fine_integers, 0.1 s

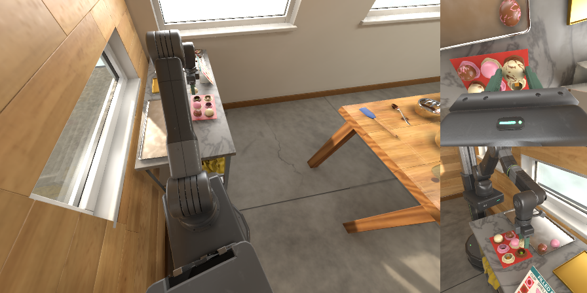R 740 -182 96, 0 1 -100, 95 -31 0, 50. Base. Camera -101 -27 692, 52 -21 -83, -37 -93 0
73962,-18237,9636,-25374,-18434,-97,4989,0,0,0

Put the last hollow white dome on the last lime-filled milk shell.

73657,-19436,8755,-25772,-17942,35,4807,-5,-8,0
